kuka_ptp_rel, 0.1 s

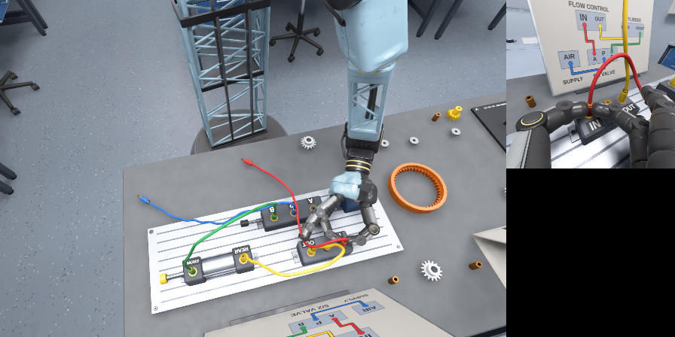R joints 0 80 19 101 44 -82 74, 794 -1 71, 74 -57 -36, -60 -80 4, 4, tips 0 -16 160, 30 95 176, 0 11 162, -30 95 176. Torso joints 776. Base. Camera 906 -272 781, -48 18 -86, 37 93 -2

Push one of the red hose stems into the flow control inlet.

PTP_REL {A1 -0.05, A2 0.23, A3 -0.03, A4 -0.22, A5 -0.03, A6 0.01, A7 0.01}
GRIP(0.0)
